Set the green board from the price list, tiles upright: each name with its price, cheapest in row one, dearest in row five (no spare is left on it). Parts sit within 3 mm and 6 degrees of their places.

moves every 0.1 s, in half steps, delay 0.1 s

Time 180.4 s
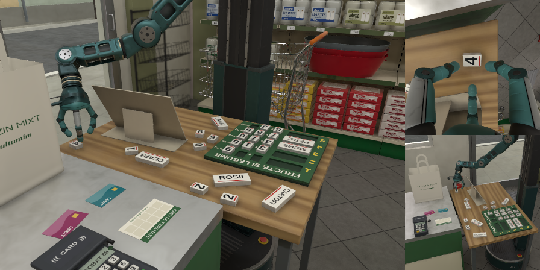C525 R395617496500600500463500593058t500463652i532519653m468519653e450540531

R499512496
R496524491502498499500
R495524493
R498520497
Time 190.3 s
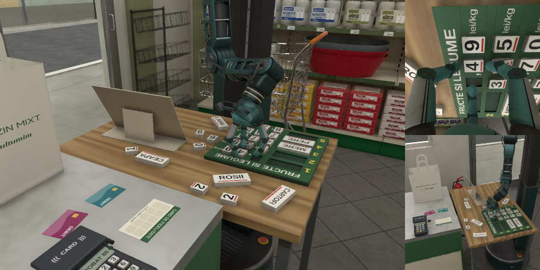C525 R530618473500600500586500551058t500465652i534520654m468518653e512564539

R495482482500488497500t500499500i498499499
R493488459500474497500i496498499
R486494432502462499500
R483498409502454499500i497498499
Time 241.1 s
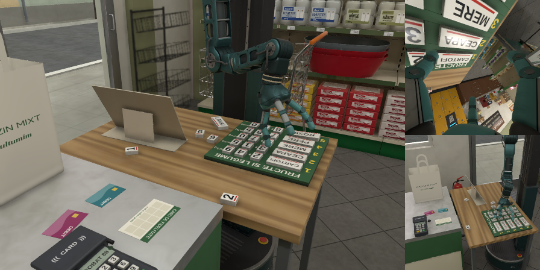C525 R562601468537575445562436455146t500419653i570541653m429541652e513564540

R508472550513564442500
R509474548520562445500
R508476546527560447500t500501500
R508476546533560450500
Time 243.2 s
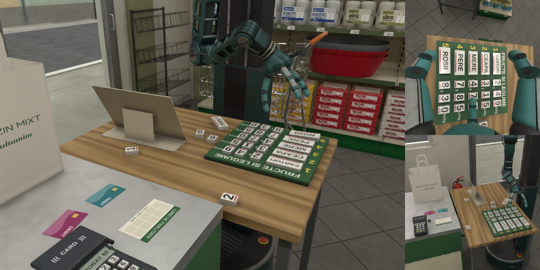C525 R567586497535584458420504441144t500420653i569540653m430540653e497563562

R518520497509498506500t500508499i491495499m509495499
R522520497510498508500t500505499i491495499m509495499
R522520497511498509500t500504500i491495500m510494500
R522520497511498509500t500506500i489494500m511494500
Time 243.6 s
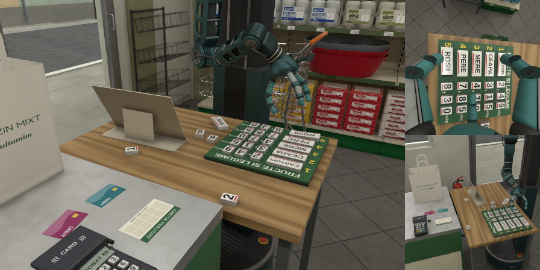C525 R571590497531588464420504440116t500432652i557533652m443533652e500564557

R522522497511498509500t500508500i489494500m511494500
R522522497510498510500t500508500i490494500m510494500
R522520497510500510500t500508500i490494500m511494500
R522520497510500510500t500508500i490494500m510494500
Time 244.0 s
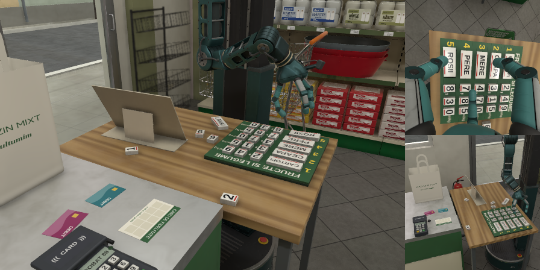C525 R576595496525592471420503440091t500441652i544526652m456525652e505564550

R524520496510500510500t500509500i490494500m509495500
R525520497510498510500t500509500i496498500m504498500
R525520497508498511500t500511500i496498500m503498500
R523520498508500511500t500511500i498499500
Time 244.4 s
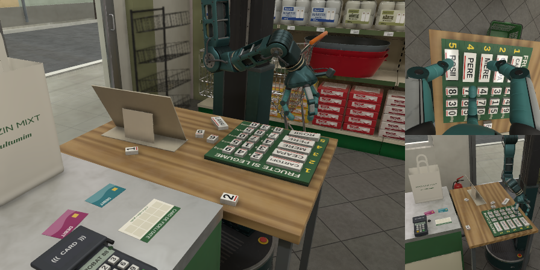C525 R581599496518596478421501439070t500452653i535520653m465520652e511564543

R522520497508500511500t500502500i494497499m506497499
R524520496508500514500t500501500i499500500m501499500
R525520497508500514500t500502500i499499500m501499500
R525518497506500513500t500507499i495497499m505497499
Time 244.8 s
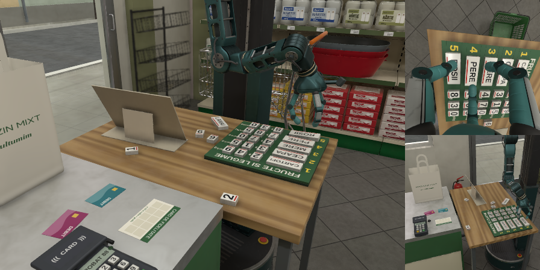C525 R585604495508598484421496439061t500458653i532518652m468518652e518563538

R523520498505502514500t500502500i501501500m499501500
R523520498506502515500t500501500
R520520498506500515500
R518520497504500517500
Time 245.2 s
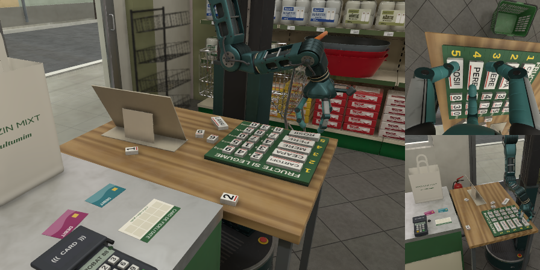C525 R590608495497599488421490440058t500462652i532518652m468518652e526561532

R516520499503502515500
R509516499501502509500
R503514500
R498510501
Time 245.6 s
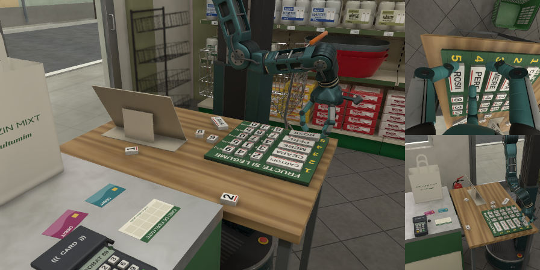C525 R593612494487599490422484440060t500462652i533519652m467519652e533558529

R498506501500500500500
hold
hold
hold
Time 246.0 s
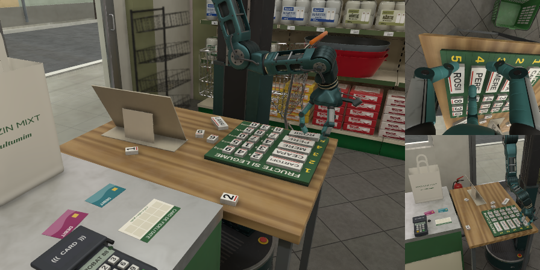C525 R592613495487599490422484440060t500462652i533519652m467519652e533558529

R502504499
R502508499
R500512500
R500512500
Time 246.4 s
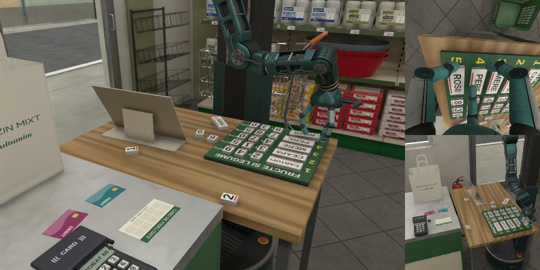C525 R593614494487599490422484440060t500462652i533519652m467519652e533558529

R500510500
R500506500
R497502502
R492500506
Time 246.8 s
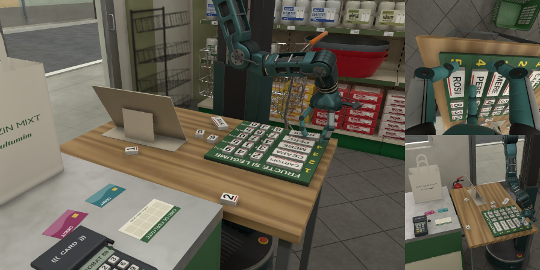C525 R593616494487599490422484440060t500462652i533519652m467519652e533558529

R489500505
R489500505
R489500505
R492500506
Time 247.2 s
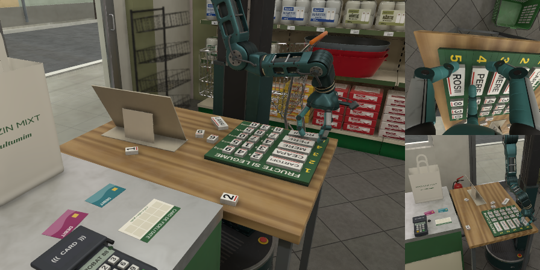C525 R591616496487599490422484440060t500462652i533519652m467519652e531559530

R495498503
R500494500
R502488499
R502484499
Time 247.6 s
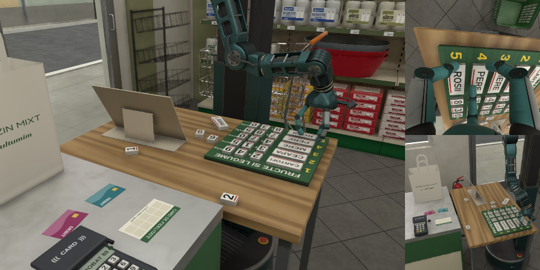C525 R590616496487599490422484440060t500462652i533519652m467519652e530559531

R500486500
R500490500
hold
R500498500
